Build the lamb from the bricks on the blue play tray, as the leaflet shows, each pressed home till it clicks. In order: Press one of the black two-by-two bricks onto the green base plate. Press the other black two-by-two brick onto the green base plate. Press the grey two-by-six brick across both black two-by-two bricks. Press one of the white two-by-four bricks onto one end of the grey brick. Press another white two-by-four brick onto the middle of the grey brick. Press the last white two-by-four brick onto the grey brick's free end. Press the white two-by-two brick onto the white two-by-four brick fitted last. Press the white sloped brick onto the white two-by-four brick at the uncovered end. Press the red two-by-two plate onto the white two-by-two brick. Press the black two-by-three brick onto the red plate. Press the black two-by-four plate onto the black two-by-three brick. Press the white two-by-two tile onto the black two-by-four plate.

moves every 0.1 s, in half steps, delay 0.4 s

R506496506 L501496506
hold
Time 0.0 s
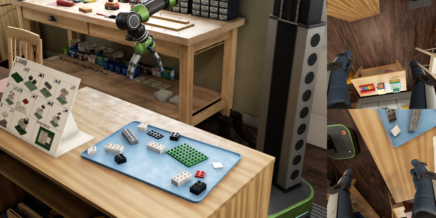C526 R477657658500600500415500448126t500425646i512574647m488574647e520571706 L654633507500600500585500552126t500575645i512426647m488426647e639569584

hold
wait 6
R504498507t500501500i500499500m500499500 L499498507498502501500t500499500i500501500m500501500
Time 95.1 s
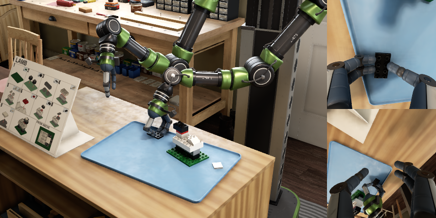C526 R441665632500600500505500600058t500462645i512537646m488537646e508659677 L488707614496600495431494428021t500519629i512481630m488481631e589650637

L503486501
L503468501500496500500
L504450498501488502500
L502432490501464502500
L504422482502436504500
L502428474503414505500
L500440470504402507500
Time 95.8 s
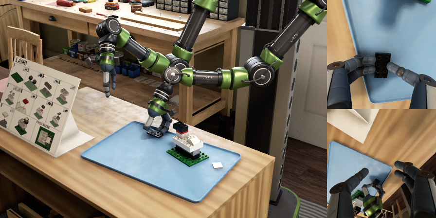C526 R441665632500600500505500600058t500462645i512537646m488537646e508659677 L488703614496600495433494426021t500519629i512481630m488481631e589650637

L498458467505398509500
L495468466506396511500
L495476466504396512500
L494480467505396513500
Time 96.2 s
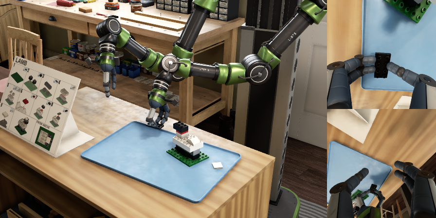C526 R441665632500600500505500600058t500462645i512537646m488537646e508659677 L488692611496600495462494408021t500519629i512481630m488481631e582645637

L494484467505396513500
L493488465508398514500
L495490464508398516500
L495492464511398517500
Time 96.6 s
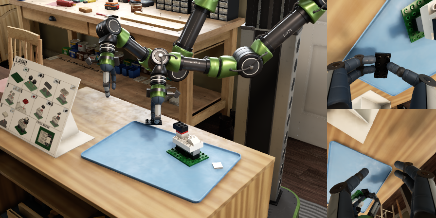C526 R441665632500600500505500600058t500462645i512537646m488537646e508659677 L487687605492600495521497402021t500519629i512481630m488481631e573635634

L497492465512398518500
L497492465514398518500
L500492466516398517500
L501492468516398517500
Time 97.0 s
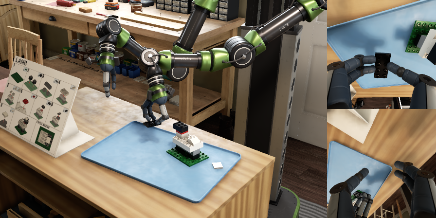C526 R441665632500600500505500600058t500462645i512537646m488537646e508659677 L485686600487599493572505431021t500519629i512481630m488481631e565623629

L504492469517398516500
L506490469521398514500
L511488469524398510500t500498500i500504499
L515484469524398507500
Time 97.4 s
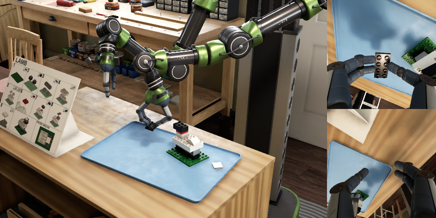C526 R441665632500600500505500600058t500462645i512537646m488537646e508659677 L484685593481598491598518490021t500519629i512481630m488481631e560611621

L519482472524398503500t500497499i500503499
L523480474527398499500t500497499i500502500m500502500
L529478478527402495500t500498501i500502501m500502501
L524480485518430495500t500497501i500504501m500504501
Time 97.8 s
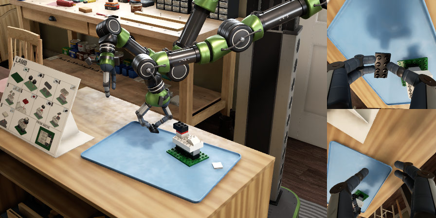C526 R441665632500600500505500600058t500462645i512537646m488537646e508659677 L484684588479597491588523541019t500518629i512482630m488482630e561606613

L517488493510462497500t500497501i500504500m500504500
Lt500496500i500505500m500505500
Lt500495500i500505500m500505500
Lt500495500i500505500m500505500
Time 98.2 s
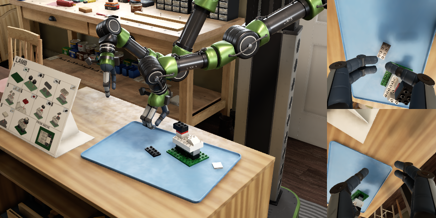C526 R441665632500600500505500600058t500462645i512537646m488537646e508659677 L487681584484599494551513585013t500515629i512485630m488485630e566613607

Lt500500501i500499500m500499500
L500494500496512502500t500512500i500488500m500488500
L492492498493526504500t500519500i500480500m500483500
L485492497486554508500t500518500i500482500m500483500
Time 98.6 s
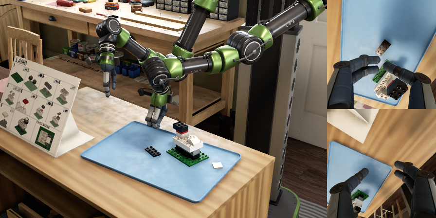C526 R441665632500600500505500600058t500462645i512537646m488537646e508659677 L488680583486599495542510590003t500511629i512491631m488490631e567615607

L483498498478582510500
L489504501472602506500
L495508503470612503500
L502508504470616495500
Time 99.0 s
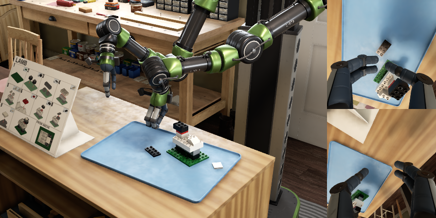C526 R442665632500600500505500600058t500462645i512537646m488537646e508659677 L486680582483598494553514584032t500525630i512476631m488477631e565611607

L507510505472616490500
L510510506474616485500
L511512508474616482500
L510512506476616481500
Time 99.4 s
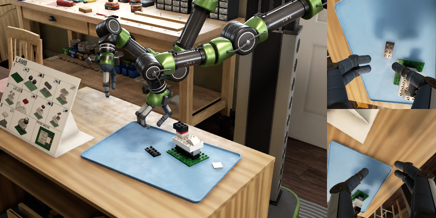C526 R441665632500600500505500600058t500462645i512537646m488537646e508659677 L484681582476597491586525544042t500530630i512471631m488472631e561607611

L510516506478618480500
L509516504481618481500
L506518503483618482500
L505520502485618481500
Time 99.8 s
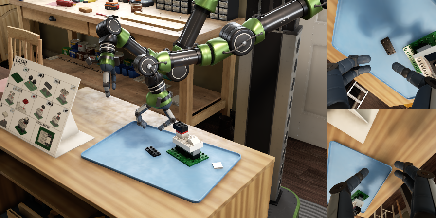C526 R441665632500600500505500600058t500462645i512537646m488537646e508659677 L484683583479597493593518468042t500530630i512471631m488471631e562613618

L504522503486618482500
L505526502487618484500
L505528502488618486500
L505530502489618488500
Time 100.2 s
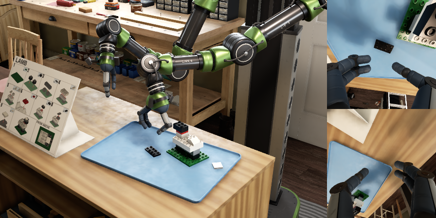C526 R441665632500600500505500600058t500462645i512537646m488537646e508659677 L485686583484599495560506420042t500530630i512471631m488471631e568625623

L503532501490618490500
L503536501492618493500
L503540501493618495500
L502536499494602497500
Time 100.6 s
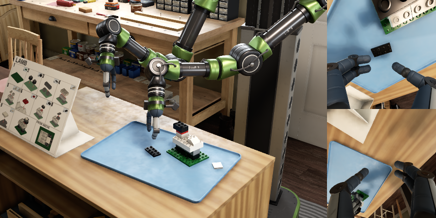C526 R441665632500600500505500600058t500462645i512537646m488537646e508659677 L485691584492600497496497400042t500530630i512471631m488471631e576636625

L502528499495578498500
L500516500496548500500
hold
hold
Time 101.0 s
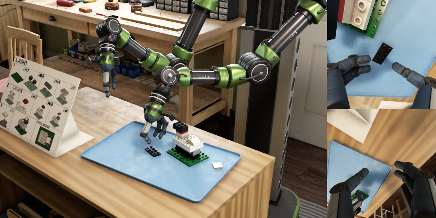C526 R441665632500600500505500600058t500462645i512537646m488537646e508659677 L485698584495600497429495430042t500530630i512471631m488471631e583643624

hold
hold
hold
hold
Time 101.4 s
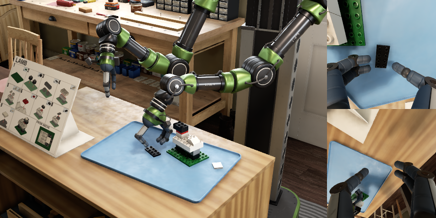C526 R441665632500600500505500600058t500462645i512537646m488537646e508659677 L485700584495600496416494446042t500530630i512471631m488471631e585644623

hold
L504498503
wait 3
L504516498
L504532498502500499500
L504536498
L502528499t500495500i500504500m500504500
L503518501i500505500m500505500
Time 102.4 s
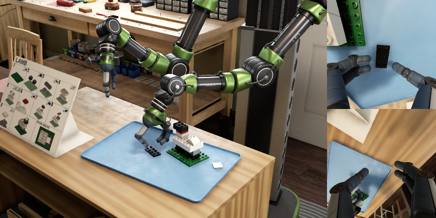C526 R441665632500600500505500600058t500462645i512537646m488537646e508659677 L485701584495600496416494446042t500530630i512471631m488471631e585645623

L503510501t500495500i500505500m500505500
Lt500495500i500505500m500505500
Lt500495500i500505500m500505500
Lt500495500i500505500m500505500
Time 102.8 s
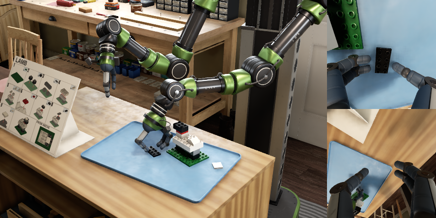C526 R441665632500600500505500600058t500462645i512537646m488537646e508659677 L485706584495600497416495446038t500528630i512472631m488473631e584644622

Lt500495500i500505500m500505500
Lt500499500i500501500m500501500
L503500501t500498498i500501499m500501499
Lt500497498i500502499m500502499
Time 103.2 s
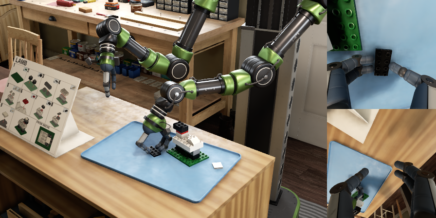C526 R441665632500600500505500600058t500462645i512537646m488537646e508659677 L485707584495600497416495446025t500521630i512479631m488479631e584644622

Lm500502499
Lt500497499m500503499
L503498501
L503496501
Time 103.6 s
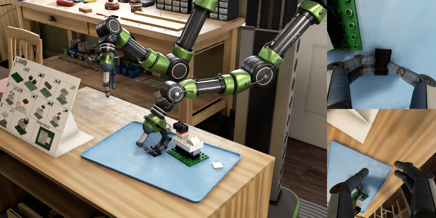C526 R441665632500600500505500600058t500462645i512537646m488537646e508659677 L485707584495600497416494446021t500519629i512480630m488480630e584644622

L503494501i500502499
L503490501
L503484501
L503470501
L503448501
L503416501500492500500
L504392500500480500500
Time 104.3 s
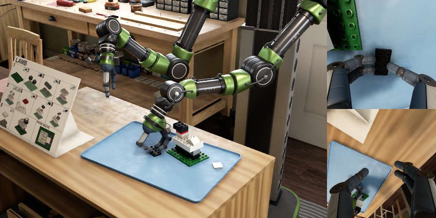C526 R441665632500600500505500600058t500462645i512537646m488537646e508659677 L485706584495600497416495446021t500519629i512481630m488481630e585644622

L507392501501454502500
L511408499504430503500
L512432498506410506500
L511450494506402508500
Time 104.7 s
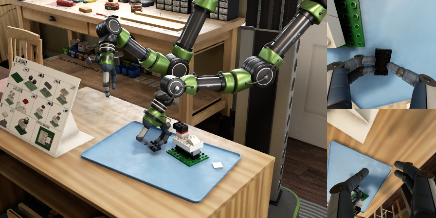C526 R441665632500600500505500600058t500462645i512537646m488537646e508659677 L485697583495600497417494444021t500519629i512481630m488481630e585644623

L506466494506398508500
L505476493507398510500
L502480492506398511500
L502484492507398512500
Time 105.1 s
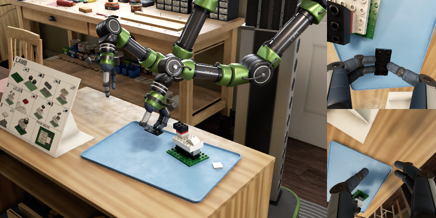C526 R441665632500600500505500600058t500462645i512537646m488537646e508659677 L487682583494600498451495413021t500519629i512481630m488481630e581641624

L501488493508400511500
L499492494509400513500
L498494492512400514500
L498496492512400514500
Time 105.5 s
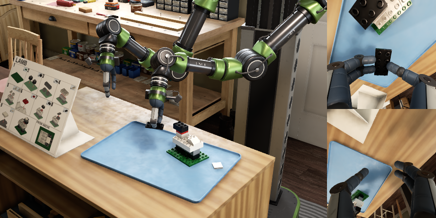C526 R441665632500600500505500600058t500462645i512537646m488537646e508659677 L487679582489599497508498400021t500519629i512481630m488481630e575635624

L499498489515400515500
L499500489515400515500
L500500491517400516500
L501500493517400516500
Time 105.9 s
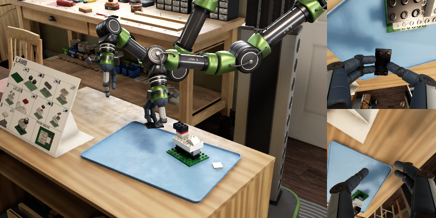C526 R441665632500600500505500600058t500462645i512537646m488537646e508659677 L486678581484599496555505417021t500519629i512481630m488481630e568625621

L502500492519400515500
L503500494520400512500
L505500493524402510500
L508498494525402509500
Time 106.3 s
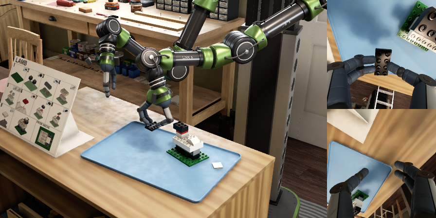C526 R441665632500600500505500600058t500462645i512537646m488537646e508659677 L485678579478597493593519468021t500519629i512481630m488481630e563614616

L512498496526400506500
L515496499527400504500
L521494500527402499500
L523494501526408498500
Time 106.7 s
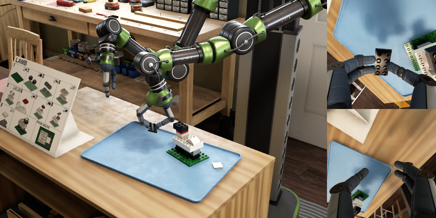C526 R441665632500600500505500600058t500462645i512537646m488537646e508659677 L484679578476597492595526518021t500519629i512481630m488481630e561603609

L520496503519434497500
L515496503
hold
hold
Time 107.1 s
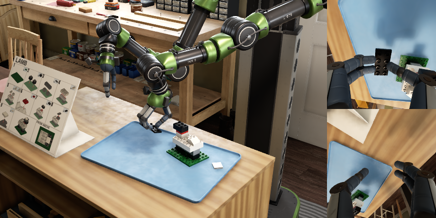C526 R441665632500600500505500600058t500462645i512537646m488537646e508659677 L486679577479598493564519574021t500519629i512481630m488481630e564606604

hold
hold
hold
hold
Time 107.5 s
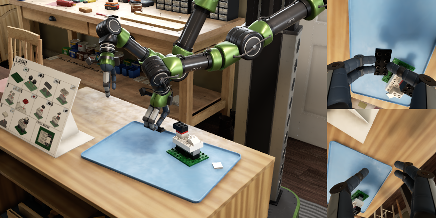C526 R441665632500600500505500600058t500462645i512537646m488537646e508659677 L487679577481598494552515584021t500519629i512481630m488481630e566610604

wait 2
L518494504509468495500
L530490505516436492500
L545488508523412488500
L556484511523406488500
L568484516520404487500
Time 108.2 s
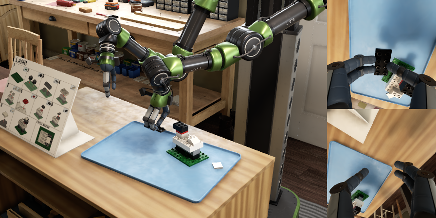C526 R441665632500600500505500600058t500462645i512537646m488537646e508659677 L488678577482598494549514586021t500519629i512481630m488481630e567611604

L577486520518404488500
L582490526516402487500t500496498i500501500
L583496528514406488500
L570500524511424492500
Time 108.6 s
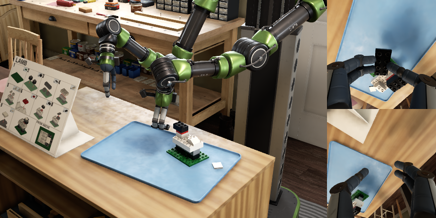C526 R441665632500600500505500600058t500462645i512537646m488537646e508659677 L494677578489599499507502600021t500519629i512481630m488481630e576627604

L553504519506444494500
L531502511504468498500
hold
hold
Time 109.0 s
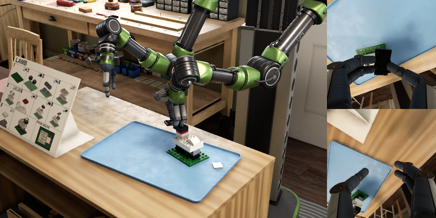C526 R441665632500600500505500600058t500462645i512537646m488537646e508659677 L507676582496600503454495589021t500519629i512480630m488480631e591644609

hold
hold
hold
hold
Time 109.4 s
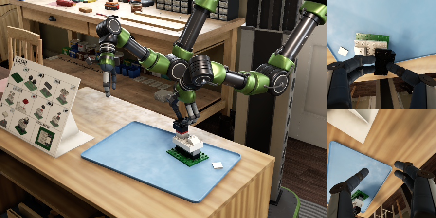C526 R441665632500600500505500600058t500462645i512537646m488537646e508659677 L512676584496600505438494578021t500519629i512480630m488480631e595648612

L501500502
L500500500
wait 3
L501502502497500499500i500503499
L502506504496500497500t500495498m500504499
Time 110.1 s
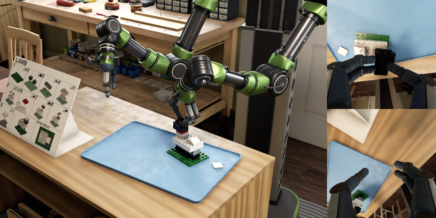C526 R441665632500600500505500600058t500462645i512537646m488537646e508659677 L512676584496600505438494578021t500519629i512480630m488480631e595648611

L500510504i500504499
L502508504t500495497
L501508502m500505498
L503508501
L505512502
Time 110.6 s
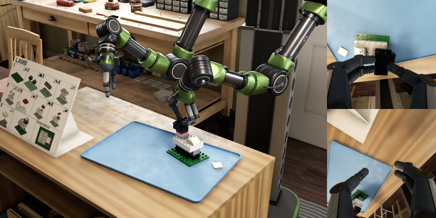C526 R441665632500600500505500600058t500462645i512537646m488537646e508659677 L511677584497600503438496578021t500519629i512480631m488480631e594648612

L506516503
L508522502
L509526504
L509522504
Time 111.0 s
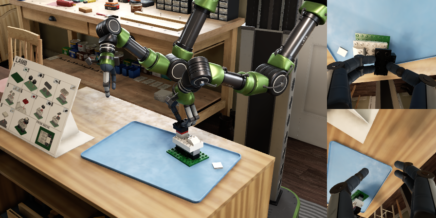C526 R441665632500600500505500600058t500462645i512537646m488537646e508659677 L511679584498600503438496578021t500518628i512480631m488480631e595648612

Lt500496499i500502500m500502500
hold
hold
hold
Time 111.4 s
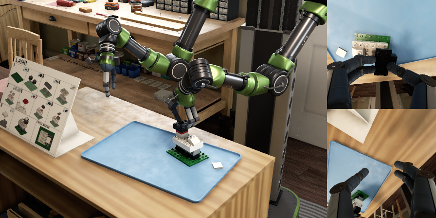C526 R442665632500600500505500600058t500462645i512537646m488537646e508658677 L512680584497600503438496578021t500519627i512481630m488481630e595648612

L505510502t500498500i500501500m500502500
L503500501500500500500t500500501m500501500
L503498501t500502500i500499500m500499500
L503496501t500503500i500497500m500497500
L506478499500498500500t500505500i500495500m500495500
L512460493500492500500t500508501i500492501m500492501
L540462472498470501500
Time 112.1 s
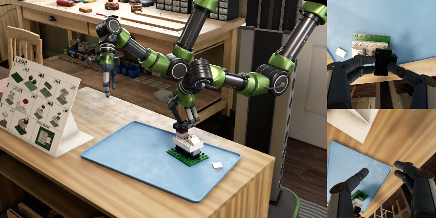C526 R441665632500600500505500600058t500462645i512537646m488537646e508659677 L512680584497600503438496578022t500519628i512481629m488481629e595649612

L569482447500446500500t500504502i500497501m500497501
L593514428500428500500i500499500m500499500
L599536422500420500500t500501501
L596558426500418500500
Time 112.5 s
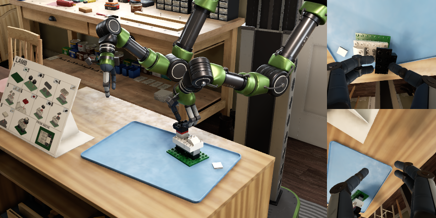C526 R441665632500600500505500600058t500462645i512537646m488537646e508659677 L513676583497600503434496575036t500527628i512474630m488474630e596649612

L592572430501418502500
L582588438501420502500
L571598446499424503500
L550588462498440501500
